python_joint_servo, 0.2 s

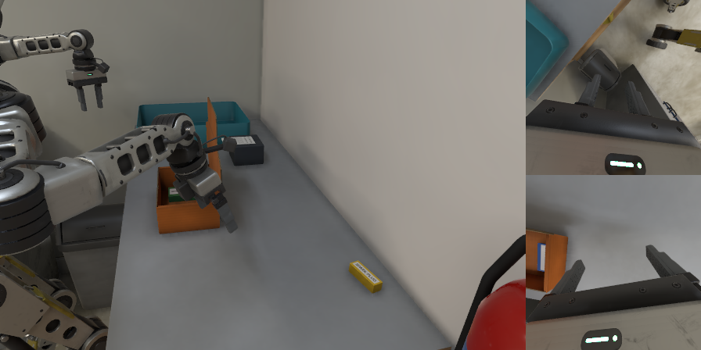R joints 99 115 -98 129 75 -75 30, 303 -472 147, 36 -12 -93, -25 -97 3, 110. L joints 100 56 -89 105 98 -97 -41, 430 252 211, 0 0 -100, -100 1 0, 45. Torso joints 392. Base. Camera -160 -968 562, 70 57 -43, 64 -77 3
right.servo_j([1.734, 2.000, -1.706, 2.256, 1.308, -1.304, 0.527])
right.gripper.move(0.110)
left.servo_j([1.750, 0.975, -1.556, 1.829, 1.717, -1.701, -0.716])
left.gripper.move(0.045)
torso.move(0.392)
base.move(0.000, 0.000, 0.000)

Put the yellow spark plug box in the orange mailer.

right.servo_j([1.725, 1.954, -1.715, 2.095, 1.279, -1.194, 0.475])
left.servo_j([1.752, 0.974, -1.556, 1.829, 1.718, -1.703, -0.716])
torso.move(0.391)
